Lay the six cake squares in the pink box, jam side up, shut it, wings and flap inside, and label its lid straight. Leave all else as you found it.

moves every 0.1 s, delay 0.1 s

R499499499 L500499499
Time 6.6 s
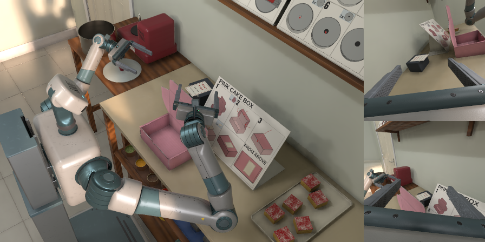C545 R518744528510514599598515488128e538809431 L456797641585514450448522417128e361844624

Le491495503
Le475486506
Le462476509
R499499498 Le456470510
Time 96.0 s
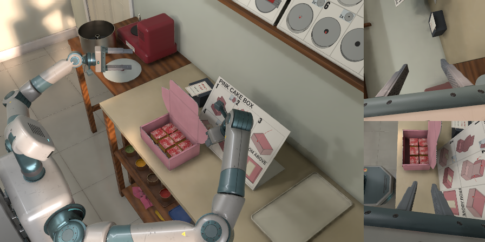C545 R533772486477586545589501545039e525752383 L442787637597513520485598509089e310810582

R507492488 L502480520525493498500
R504496493499495499500 L502478519525493498497
L503478517525493498500
L503478515525493498497
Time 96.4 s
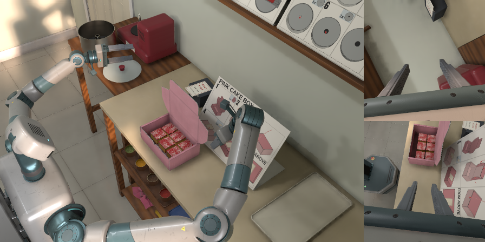C545 R536769481473588539583501556039e524750386 L443781644596504529485593535083e312811583

L503477514525493498500
L503476513525493499497
L503476511525493499500
R499499498 L503476510525493499497
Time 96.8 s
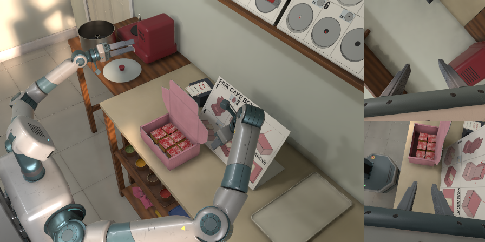C545 R536769481473588538582501557039e524749386 L445773650593492537483578561077e317814584

L503476508525493498500
L504476506525493498496
L505475504525493499500e513501504
L505475502525492499497e511499504
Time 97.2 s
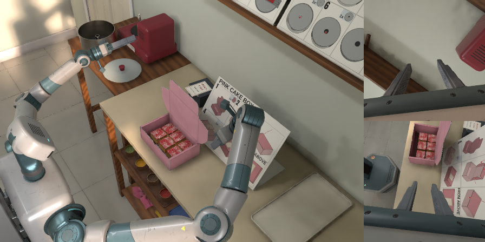C545 R536769481473588538582501557039e524749386 L446767652590481539479561577071e320815584

L506475500525492499500e511496505
L507475498525493499497e510492506
L508475496525493499500e507486507
L508475494525493498497e504479508
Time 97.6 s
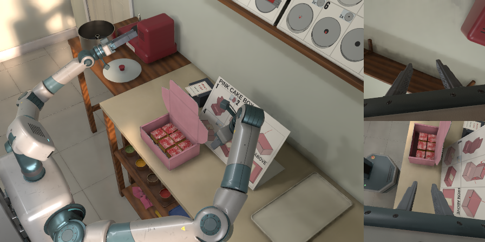C545 R536769481473588538582500557039e524749386 L448759653586469540473538589065e323814586

L509476491525493498500
L510476489525494498497
L512477486525494499500
L512477485525494499497
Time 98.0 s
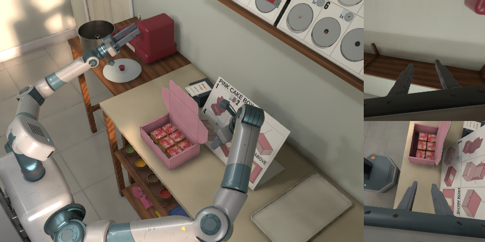C545 R536769481473588538582500557039e524749386 L451752652583457536466512593059e325807588

L513478482525494499500
L514478480525494498496
L516479477525494498500
L516481477524495498500
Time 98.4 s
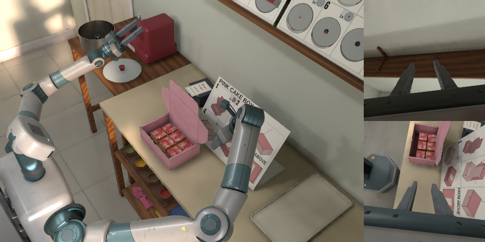C545 R536769481473588538582501557039e524749386 L456744646580446527459484590052e331805590

L512486482517496499500
L506491489510498499500
hold
hold
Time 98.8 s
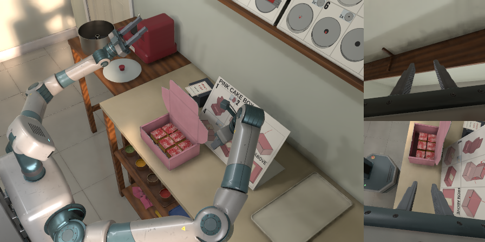C545 R536769481473588538582501557039e524749386 L460740641578440520455469584052e335805591

hold
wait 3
L499498497
L498497497
hold
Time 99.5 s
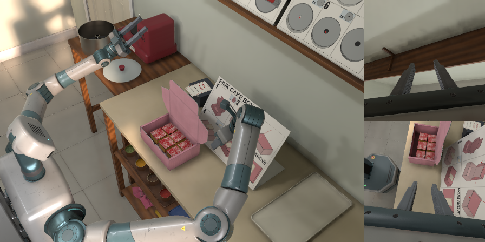C545 R536769481473588538582501557039e524749386 L460740641578440519455468583052e335805591

hold
hold
L506494490508499500497
L513490481516497499500
L518486473522496498497
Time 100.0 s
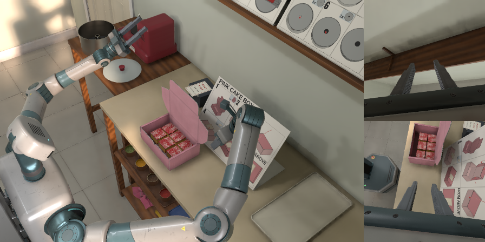C545 R536769481473588538582501557039e524749386 L460739640578440518455467583049e335805591

R500500499 L520485469524496498494
L520485466525496497500
L520486464526497497500
L520487462526497497500
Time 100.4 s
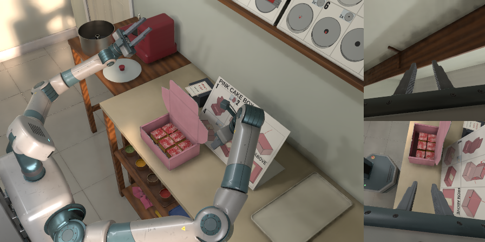C545 R536769481473588538582501557039e524749386 L466735632576435506450448570043e342804592

L521488461526498497496
L521490460526498497500
L521491459526498497500
L520493458525499497500
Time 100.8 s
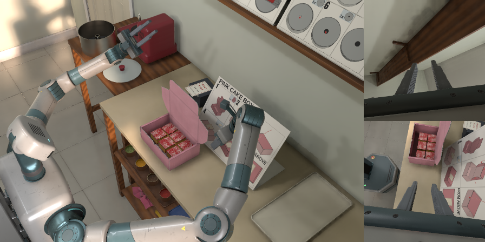C545 R536769481473588538582501557039e524749386 L473731620573433488446432550039e350802593

L520495458525499497500e527487503
L520496457526500496500e526485502
Re499497501 L520498456526500496500
L519500456526500496500
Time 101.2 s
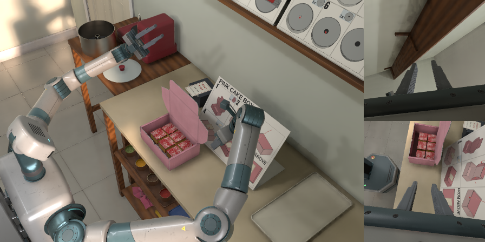C545 R536769481473588538582500557039e524749386 L480730607571436471443423529039e357799594

L519501457526501497500
L518503458526501497500
L517504458526502497500
L516507459526503497500
